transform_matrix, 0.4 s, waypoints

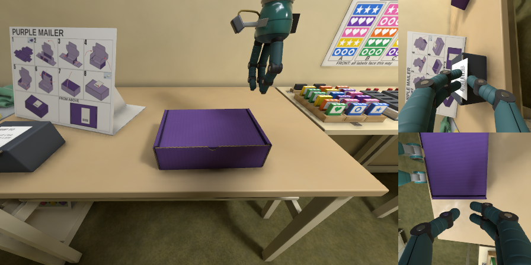R 533 -146 922, -16 0 -99, 99 3 -16, 16, tips 0 -17 145, 12 17 147, -12 16 147. L 361 453 844, 83 -43 -36, -38 2 -92, 8, tips 0 13 146, 12 -12 147, -12 -13 147. Base. Head 0 38. Camera 194 0 1043, 79 0 -62, 0 -100 0
right matrix: -0.030 0.986 -0.162 0.533 1.000 0.031 -0.001 -0.146 0.004 -0.162 -0.987 0.922; gripper: 0.016; thumb: 0.000 -0.017 0.145; index: 0.012 0.017 0.147; middle: -0.012 0.016 0.147
left matrix: -0.401 -0.384 0.832 0.361 -0.904 0.023 -0.426 0.453 0.145 -0.923 -0.356 0.844; gripper: 0.008; thumb: 0.000 0.013 0.146; index: 0.012 -0.012 0.147; middle: -0.012 -0.013 0.147
base: 0.000 0.000 0.000
head: 0.001 0.662

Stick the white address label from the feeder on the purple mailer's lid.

right matrix: -0.030 0.986 -0.162 0.533 1.000 0.030 -0.001 -0.146 0.004 -0.162 -0.987 0.921; gripper: 0.001; thumb: 0.000 -0.009 0.145; index: 0.012 0.009 0.147; middle: -0.012 0.008 0.147
left matrix: -0.401 -0.384 0.831 0.361 -0.904 0.022 -0.426 0.453 0.145 -0.923 -0.357 0.844; gripper: 0.000; thumb: 0.000 0.007 0.146; index: 0.012 -0.006 0.147; middle: -0.012 -0.006 0.147
